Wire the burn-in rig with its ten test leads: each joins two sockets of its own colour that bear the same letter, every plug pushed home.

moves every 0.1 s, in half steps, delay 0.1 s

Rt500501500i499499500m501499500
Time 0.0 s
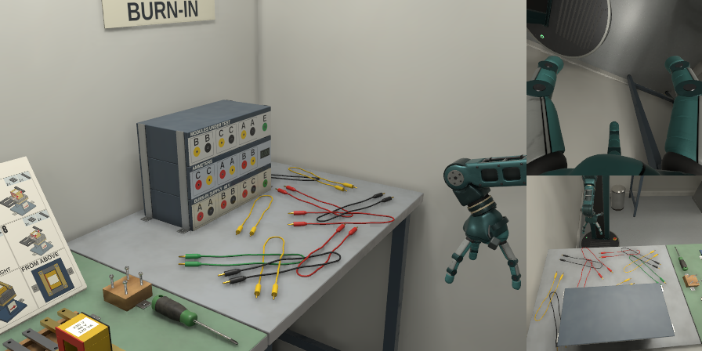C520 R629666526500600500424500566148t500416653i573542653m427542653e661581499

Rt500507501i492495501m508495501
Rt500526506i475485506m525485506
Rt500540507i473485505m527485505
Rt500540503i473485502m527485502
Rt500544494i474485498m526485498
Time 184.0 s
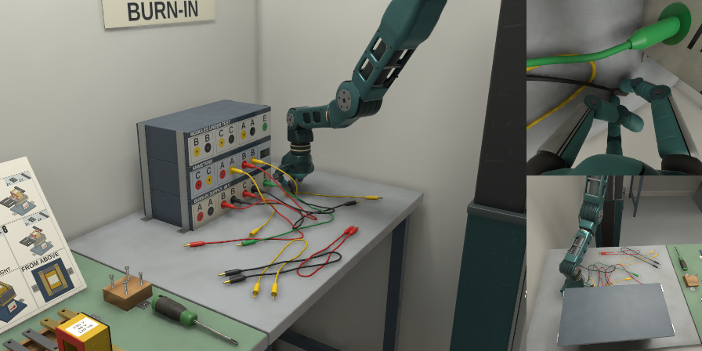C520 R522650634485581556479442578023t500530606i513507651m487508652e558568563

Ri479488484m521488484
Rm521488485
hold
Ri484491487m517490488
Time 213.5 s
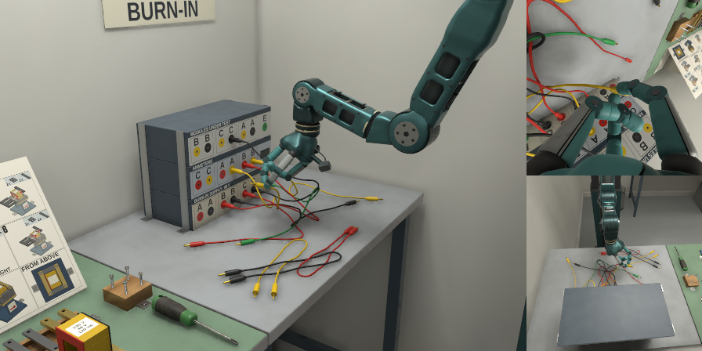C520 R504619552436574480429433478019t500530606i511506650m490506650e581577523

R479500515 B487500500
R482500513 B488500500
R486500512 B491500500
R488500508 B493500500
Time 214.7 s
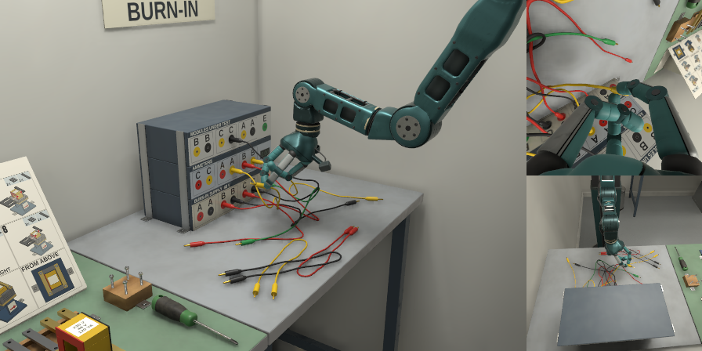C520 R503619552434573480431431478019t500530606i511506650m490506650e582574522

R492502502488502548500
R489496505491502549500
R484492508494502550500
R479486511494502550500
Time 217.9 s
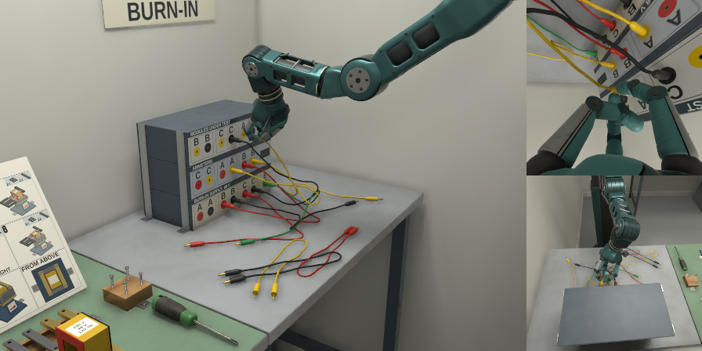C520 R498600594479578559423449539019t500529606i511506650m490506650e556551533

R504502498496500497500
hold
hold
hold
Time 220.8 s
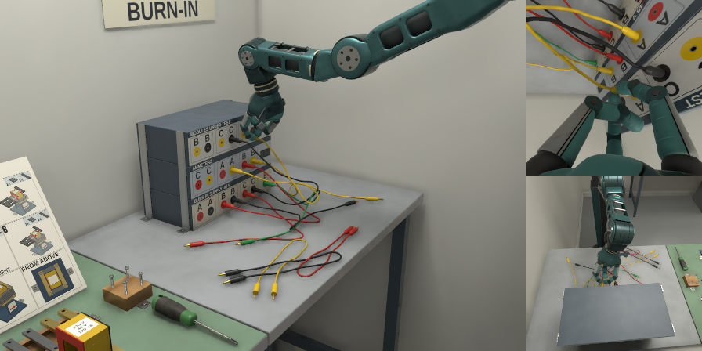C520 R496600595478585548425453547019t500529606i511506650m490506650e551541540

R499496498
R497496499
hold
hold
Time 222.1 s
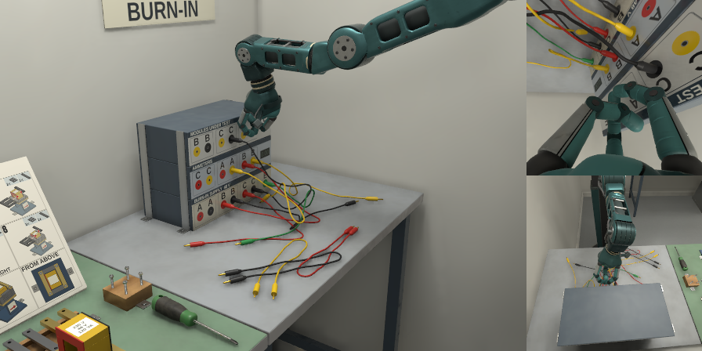C520 R494598596478585548425453547011t500529606i506504647m495503647e549535541

hold
hold
hold
hold
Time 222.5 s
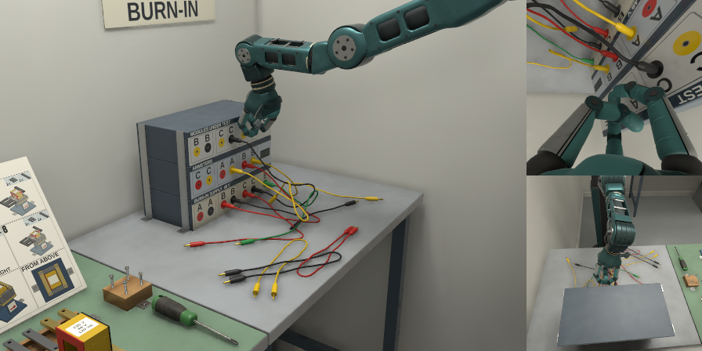C520 R494598596478585548425453547011t500530606i506504647m495503647e549535541

hold
Ri487492492m512493492
Ri511506506m487507506
hold
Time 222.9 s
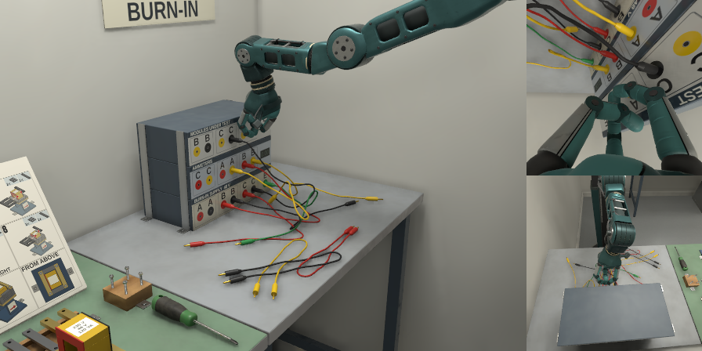C520 R494599596478585548425453547011t500529606i506504647m495503647e549535541

hold
hold
hold
hold
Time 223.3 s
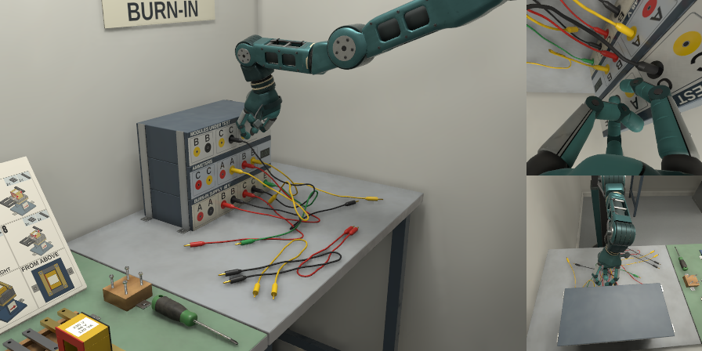C520 R494599596478585548425453547028t500530606i516509652m483510653e549535541

hold
hold
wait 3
R504494498505494506500
R507486496511490513500
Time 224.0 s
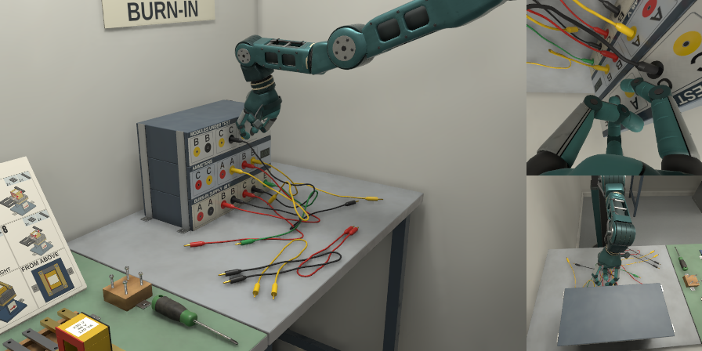C520 R494599596478585548425453547029t500530606i517510653m483510653e549535541

R513486494513488516500
R513484491513488518500
R518484487518486522500
R524482481521482528500
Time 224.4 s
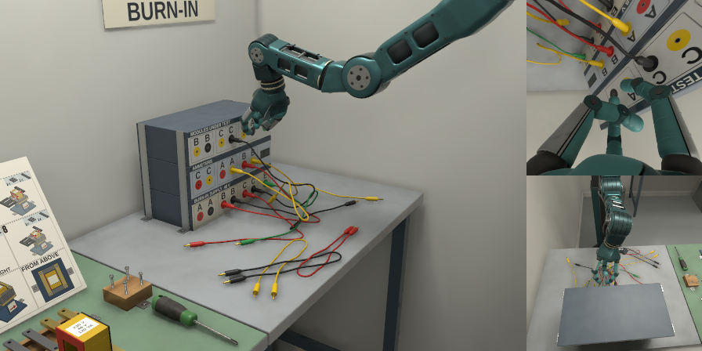C520 R496595595464577553428441536029t500529606i517510653m483510653e558552535

R528490462519484533500
R529500436514488538500
R522506419505492536500
R511510411495496530500
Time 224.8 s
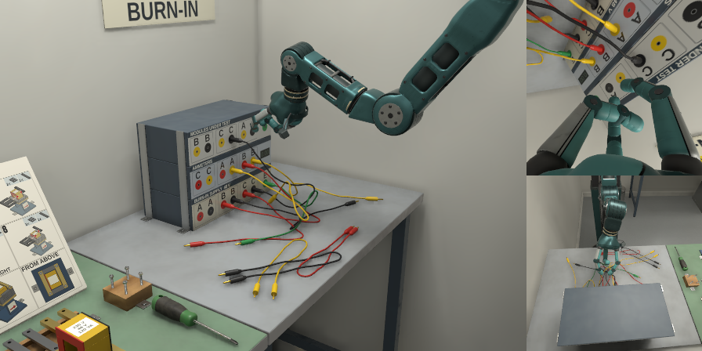C520 R501593586442558557441422520029t500530606i517510653m483510653e575570524

R504516411490498521500
R504524415488500513500
R503538422487500506500
R503552427487500500500
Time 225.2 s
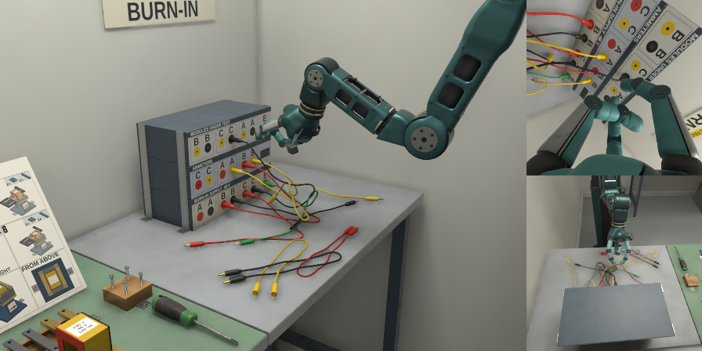C520 R503596567432551553454414524029t500529606i517510653m483510653e588578513

R503562436485500492500
R504566442483500488500
R503548461488498490500
R501520484
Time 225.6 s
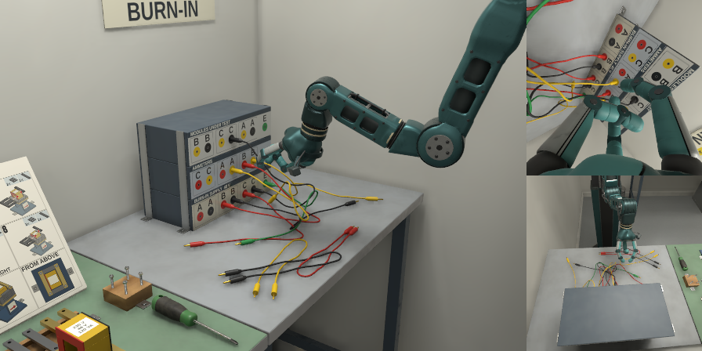C520 R504609552434559547451419533029t500530606i517510653m483510653e592580508

R499504498497500499500
hold
R501498502
R523512502494510492500
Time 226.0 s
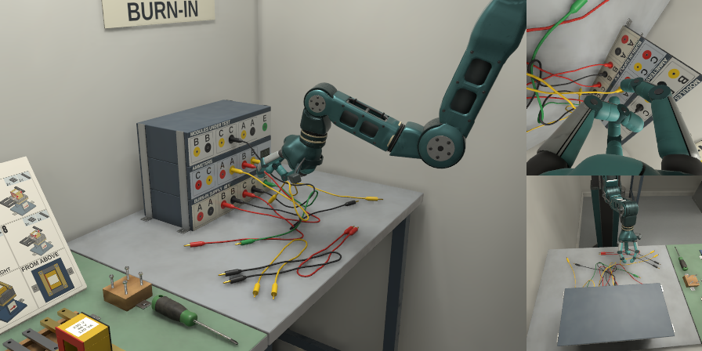C520 R504612550435562545449421535029t500530606i517510653m483510653e592580508

R554530504487526482500
R564546511482536478500
R556558519479538479500
R540570522478534482500
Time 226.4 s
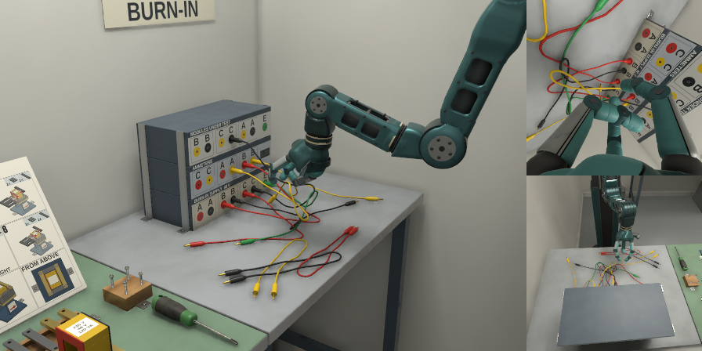C520 R513618551450572549449430550029t500530606i517510653m483510653e592580508

R524580521479528484500
R512558514485518487500
R505522506
hold
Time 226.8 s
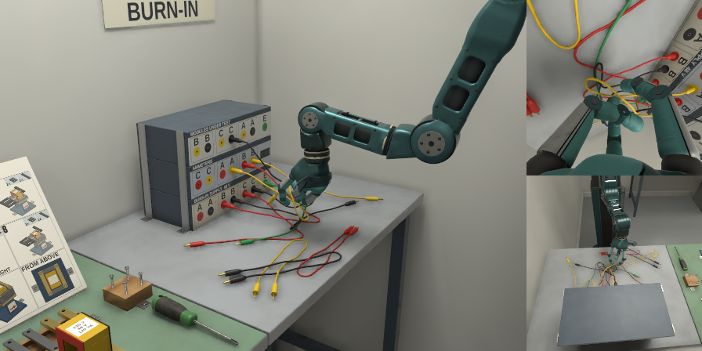C520 R520633555470584546454445570029t500530606i517510653m483510653e589579512

hold
R499500498500500500500
hold
R498504501500502500500
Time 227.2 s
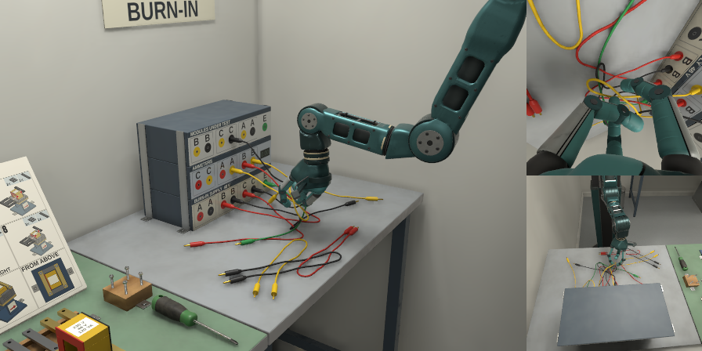C520 R521634555470584545454446570029t500529606i517510653m483510653e589579512

R502514504500504500500
R502522504500506500500
R502528504
R501526502
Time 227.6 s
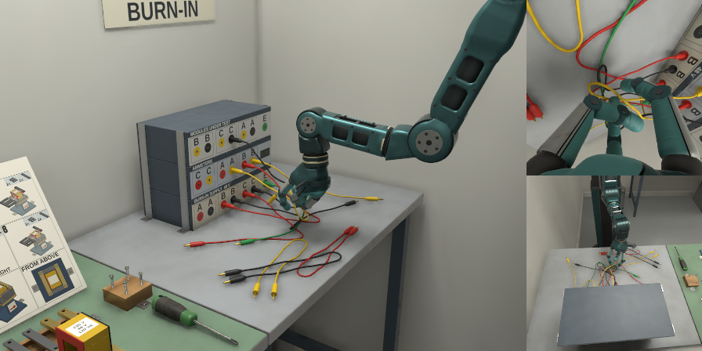C520 R521637556472584546456446572029t500530606i517510653m483510653e588579512

R501520502
R498512501
hold
hold
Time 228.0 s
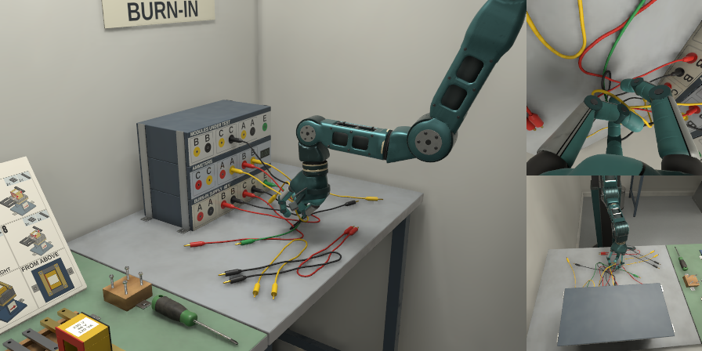C520 R521641556472584546456446572029t500529606i517510653m483510653e588578512

hold
hold
Ri487493497m513492497
Ri478487486m522487486
Ri478487485m522487485
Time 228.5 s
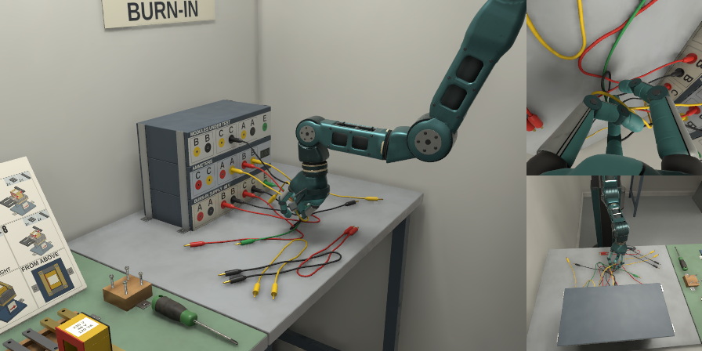C520 R520641556472584546456446572019t500529606i510506651m489506651e588578513

Ri482489484m519489484
Ri482489484m519489484
hold
hold
Ri482489484m519489484
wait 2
R501470497511494508500i482489484
